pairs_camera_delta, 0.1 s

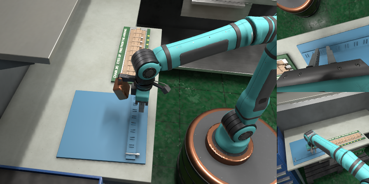R 14 57 1089, -5 67 74, -11 73 -67, 23. Camera 896, 5 -68 -73

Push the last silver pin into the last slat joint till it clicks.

position x=-3 y=+56 z=-52 rotation rx=-0.5 ry=+0.0 rz=+0.0
